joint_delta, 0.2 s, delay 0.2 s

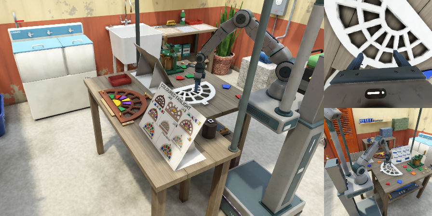R joints -20 49 8 98 -12 33 -6, 541 236 89, 1 0 -100, 67 -74 1, 89. Torso joints 615. Base. Camera -685 1229 870, 74 -42 -53, -48 -87 3

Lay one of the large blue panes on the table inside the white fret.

R638477507559485467391500 B500500500
